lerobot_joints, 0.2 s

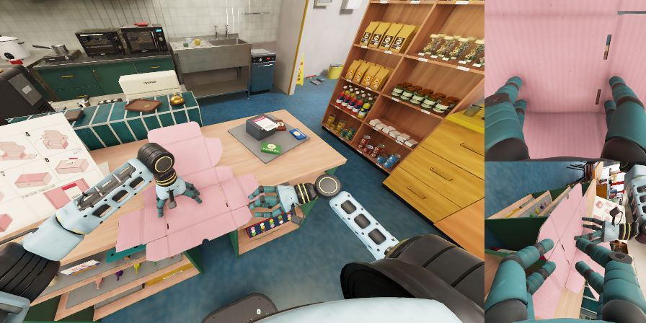R joints -24 37 11 126 98 -68 -61, 367 -159 914, 27 88 -39, 20 34 92, 28, tips 19 -23 131, 19 22 131, -19 23 131, -19 -22 131. L joints 62 24 -67 90 64 -99 -29, 488 79 875, 1 0 -100, -5 100 0, 112, tips 20 67 131, 19 -66 131, -19 -66 131, -19 67 131. Torso joints 683. Base. Head -20 45. Camera 128 -29 1386, 66 -24 -71, -34 -94 0
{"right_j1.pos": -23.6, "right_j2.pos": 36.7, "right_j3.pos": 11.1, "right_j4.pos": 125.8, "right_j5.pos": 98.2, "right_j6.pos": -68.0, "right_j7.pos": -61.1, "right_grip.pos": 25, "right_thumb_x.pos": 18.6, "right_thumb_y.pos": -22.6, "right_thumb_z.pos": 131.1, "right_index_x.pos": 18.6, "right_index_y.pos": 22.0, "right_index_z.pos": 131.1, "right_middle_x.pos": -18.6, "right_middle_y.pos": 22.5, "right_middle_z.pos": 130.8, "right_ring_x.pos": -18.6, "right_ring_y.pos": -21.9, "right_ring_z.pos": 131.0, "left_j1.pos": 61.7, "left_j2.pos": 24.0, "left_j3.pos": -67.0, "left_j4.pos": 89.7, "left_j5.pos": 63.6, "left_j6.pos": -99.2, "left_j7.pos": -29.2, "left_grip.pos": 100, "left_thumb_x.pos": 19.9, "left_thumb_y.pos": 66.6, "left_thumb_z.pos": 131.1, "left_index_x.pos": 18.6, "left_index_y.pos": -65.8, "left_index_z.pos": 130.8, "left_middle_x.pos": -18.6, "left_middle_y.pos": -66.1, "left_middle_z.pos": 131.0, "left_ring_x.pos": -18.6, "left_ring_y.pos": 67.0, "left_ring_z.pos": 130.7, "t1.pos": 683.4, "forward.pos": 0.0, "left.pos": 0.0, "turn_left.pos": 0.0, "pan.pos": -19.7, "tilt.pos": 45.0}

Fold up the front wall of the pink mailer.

{"right_j1.pos": -35.0, "right_j2.pos": 33.7, "right_j3.pos": 15.0, "right_j4.pos": 131.0, "right_j5.pos": 96.5, "right_j6.pos": -67.2, "right_j7.pos": -70.5, "right_grip.pos": 26, "right_thumb_x.pos": 18.6, "right_thumb_y.pos": -23.0, "right_thumb_z.pos": 131.4, "right_index_x.pos": 18.6, "right_index_y.pos": 22.4, "right_index_z.pos": 131.2, "right_middle_x.pos": -18.6, "right_middle_y.pos": 22.8, "right_middle_z.pos": 130.9, "right_ring_x.pos": -18.6, "right_ring_y.pos": -22.3, "right_ring_z.pos": 131.1, "left_j1.pos": 61.2, "left_j2.pos": 24.0, "left_j3.pos": -67.2, "left_j4.pos": 89.3, "left_j5.pos": 63.5, "left_j6.pos": -98.7, "left_j7.pos": -29.2, "left_grip.pos": 91, "left_thumb_x.pos": 18.9, "left_thumb_y.pos": 62.6, "left_thumb_z.pos": 132.1, "left_index_x.pos": 18.6, "left_index_y.pos": -59.1, "left_index_z.pos": 133.2, "left_middle_x.pos": -18.6, "left_middle_y.pos": -66.1, "left_middle_z.pos": 131.0, "left_ring_x.pos": -18.6, "left_ring_y.pos": 64.9, "left_ring_z.pos": 131.7, "t1.pos": 682.9, "forward.pos": 0.0, "left.pos": -0.2, "turn_left.pos": 0.0, "pan.pos": -19.6, "tilt.pos": 45.0}
